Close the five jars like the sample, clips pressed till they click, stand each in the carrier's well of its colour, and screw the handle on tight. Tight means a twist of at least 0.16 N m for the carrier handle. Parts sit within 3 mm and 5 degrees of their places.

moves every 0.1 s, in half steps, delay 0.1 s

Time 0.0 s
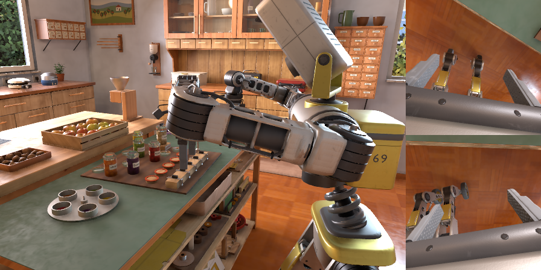C516 R527584547500600500516500599110e588551577 L487582467500600500515500599110e492531395

hold
B500500498
B500500492
B500500484
B500500476
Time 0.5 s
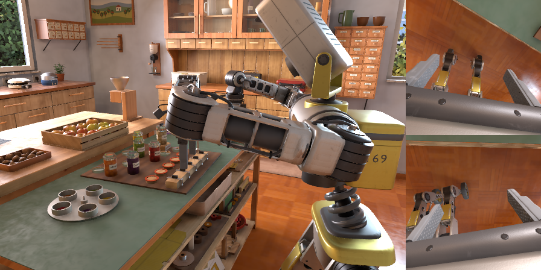C516 R528584548500600500517500598110e589551577 L487582468500600500517500599110e492531396

B500500469
R502500500 L500500502 B500500462
B500500455
B500500448
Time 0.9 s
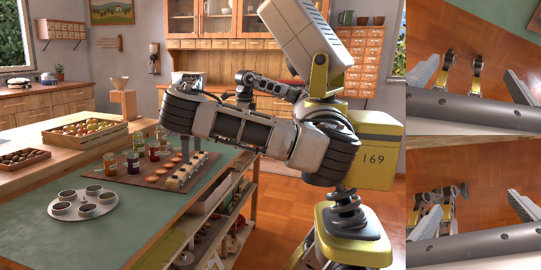C516 R539584553500600500527500596110e601552576 L490582479500600500527500596110e488531405

B500500442
B500500437
R502500502 B500500433
L502500500 B500500429
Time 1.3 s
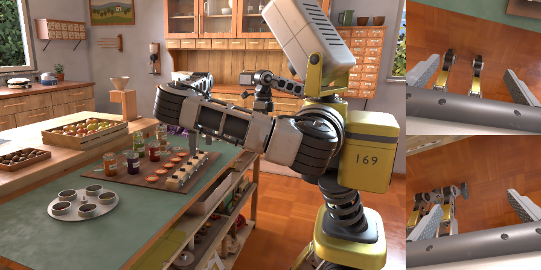C516 R560584560500600500545500589110e624553572 L498582496500600500544500590110e482531423

B500500425
B500500422
B500500420
B500500419
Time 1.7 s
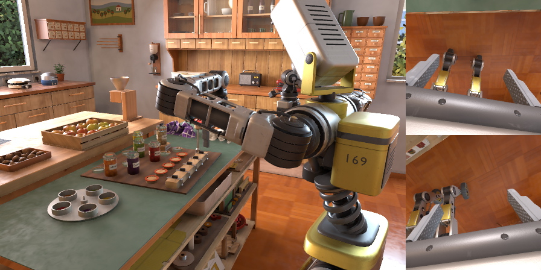C516 R587584563500600500564500577110e652554560 L512582515500600500564500577110e479531447

B500500419
B500500419
B500500420
B500500422
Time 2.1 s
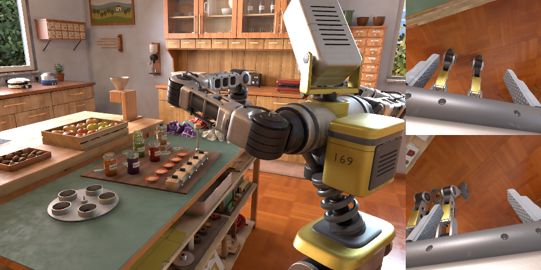C516 R616584559500600500581500558110e678554539 L531582531500600500581500558110e483531474

B500500425
B500500428
B500500432
B500500436
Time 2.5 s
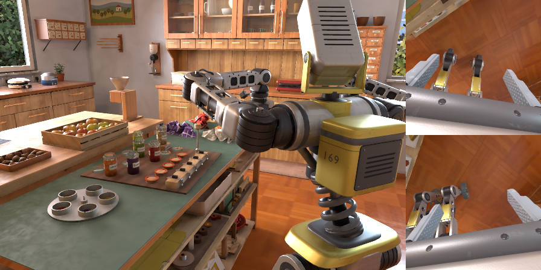C516 R641584549500600500593500538110e697554515 L552582541500600500592500538110e492531497

B500500442
B500500448
R498500500 B500500454
B500500460
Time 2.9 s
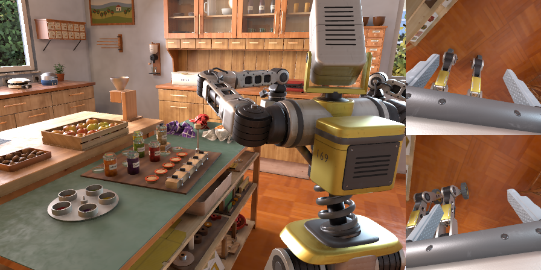C516 R658584537500600500598500521110e708554494 L569582546500600500598500522110e503531513

B500500468
L498500500 B500500475
B500500483
R498500502 B500500491
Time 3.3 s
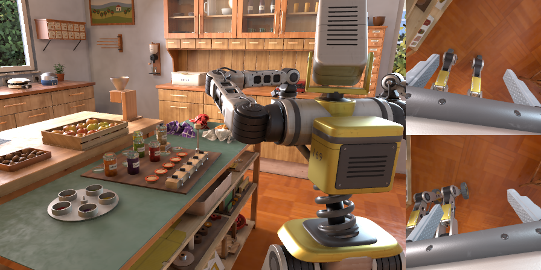C516 R667584530500600500599500512110e712553479 L579582547500600500599500512110e511531522

B502500497
B509500500
B519500500
B530500500
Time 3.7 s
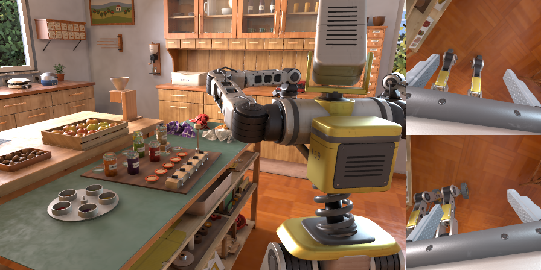C516 R667584532500600500599500511110e713551480 L579581549500600500599500511110e511531524

B539500500
B547500500
B554500500
B560500500
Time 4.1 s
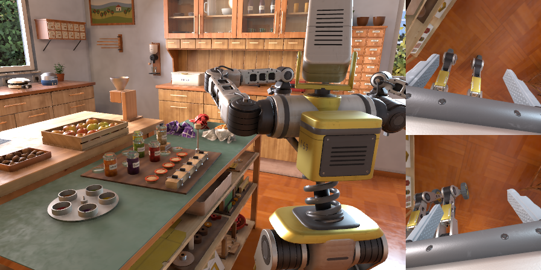C516 R665584550500600500599500511110e711551496 L577582567500600500599500511110e509531540

B564500500
B566500500
B566500500
B564500500
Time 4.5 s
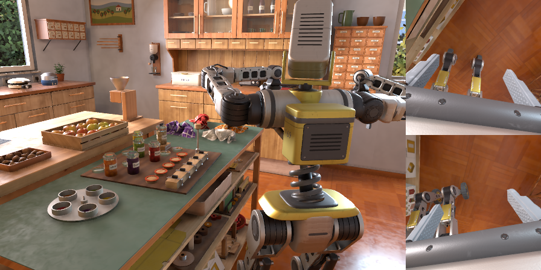C516 R661584579500600500599500511110e708551524 L574582596500600500599500511110e506531568

B560500501
B556500501
B550500500
B542500500
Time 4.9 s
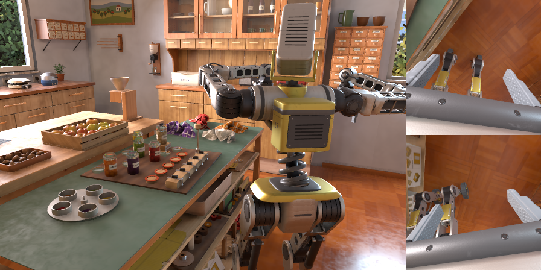C516 R658584606500600500599500511110e704551552 L571582623500600500599500512110e503531595

B533500500
B524500500
B514500500
hold
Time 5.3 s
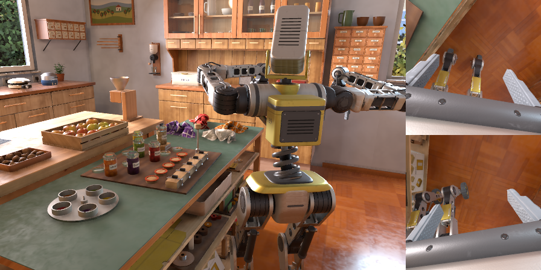C516 R657584619500600500599500511110e703551567 L569582636500600500599500512110e501531611

hold
L475508490500498500462 B500500500
L447520485500496500500
L423530481500494500500
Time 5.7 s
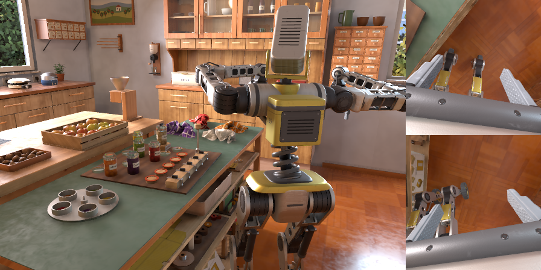C516 R657584619500600500599500511110e703551568 L565583635500600500599500513083e499531611

L412536474500494500500
L406536473500494500500
L404536473498494500500e412518450
L404538473498494500500e415516442
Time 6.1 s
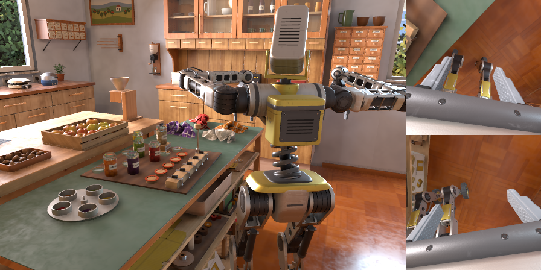C516 R657584619500600500599500511110e703551568 L546591630500600500599500517072e481536605

L404536473500494502500
L404536473500494502500
L406538471500492500500
L404538473500492500500
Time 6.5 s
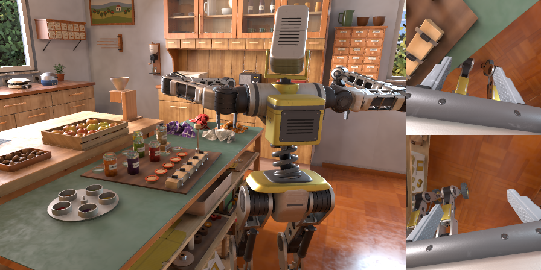C516 R657584620500600500599500511110e703551568 L524599624500600500598499522072e463541591

L404536473500494502500
L404536473500494502500
L404536473498494500500
L404536473498494500500
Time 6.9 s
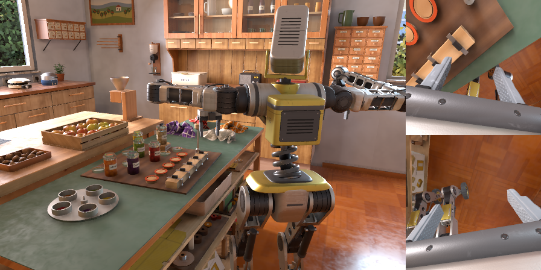C516 R657584620500600500599500511110e702552568 L503607617500600500596500527072e451546571

L406538473500492502500
L406536473502492502500
L404536473500494500500
L408538473500494500500
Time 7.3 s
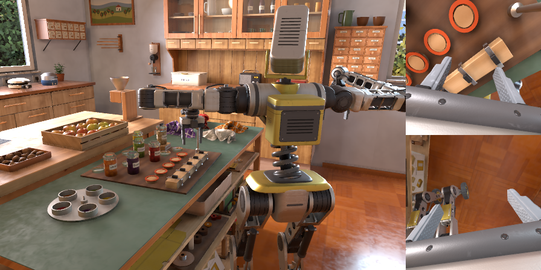C516 R657584620500600500599500511110e703551568 L482615611500600500595500532072e445549552

L416538476500494502500
L437536482500496502500
L463534489
L482520496500498500500
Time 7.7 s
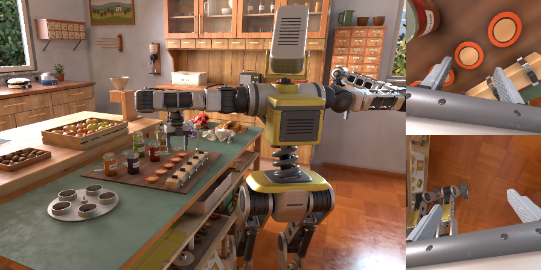C516 R657584619500600500599500511110e703551568 L466624607500600500594500535072e444550541

L496506500
L500500500
hold
L500504500
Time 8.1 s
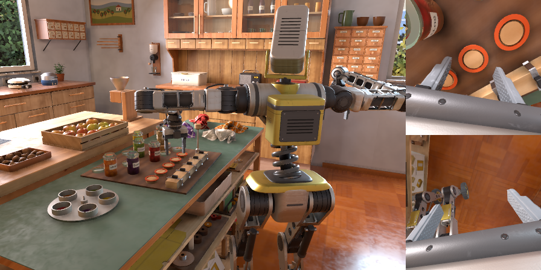C516 R657584619500600500599500511110e703551568 L464625606500600500593500536072e444550540

L502522500
L502538500
L500536500
L500524500
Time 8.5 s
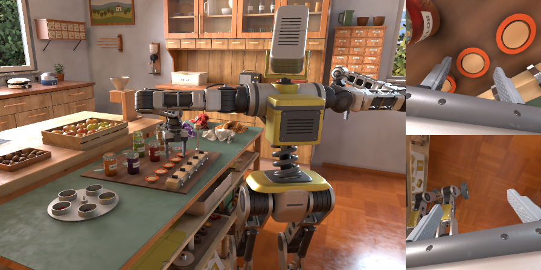C516 R657584620500600500599500511110e703551568 L465631606500600500593500536072e444551541

L500512500
hold
hold
L500498500500500502482
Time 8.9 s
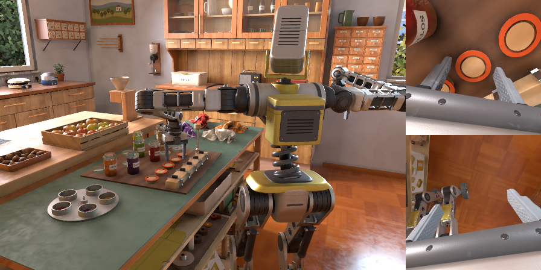C516 R657584619500600500599500511110e703551568 L465633606500600500593500536072e444551542

hold
hold
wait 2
L500500500500500498496
hold
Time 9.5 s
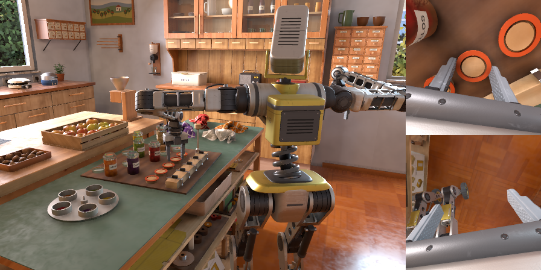C516 R657584619500600500599500511110e703551568 L465633606499600500593501536057e444551543

hold
L500474502
L496444502500498500500
L485420507500494502500
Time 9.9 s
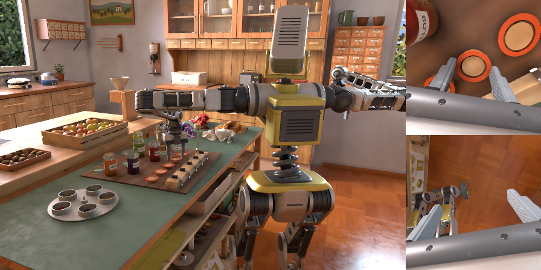C516 R657584620500600500599500511110e703551568 L465631606500600500593500536057e444551542

L475410514500492500500
L458416520500486500500
L443430527498480500500
L426456537498476500500
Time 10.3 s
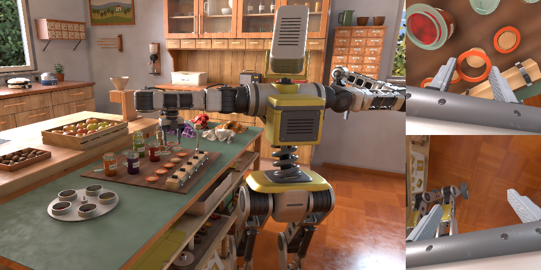C516 R657584619500600500599500511110e703551568 L459613609500600501591500542057e444549539

L414478544500472500500
Re502500500 L407488546500470502500e502492542
L405492545500468502500e503492551
Re502500500 L407492546502468502500e507492557
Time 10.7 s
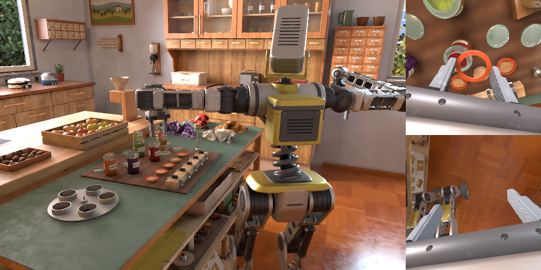C516 R657584620500600500599500511110e703551568 L441606618500600499580500560057e444548546

L412496542502472502500
L431502534502478502500
L454512524500484502500
L475510512
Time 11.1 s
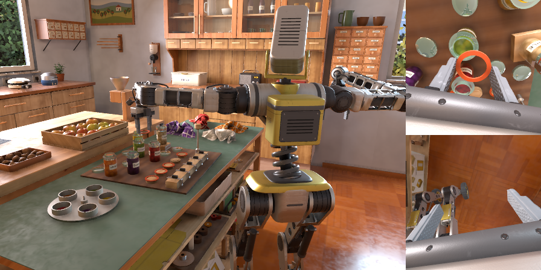C516 R657584620500600500599500511110e703551568 L423605627501600500565499576057e446547559

L492504503
hold
hold
L493506489
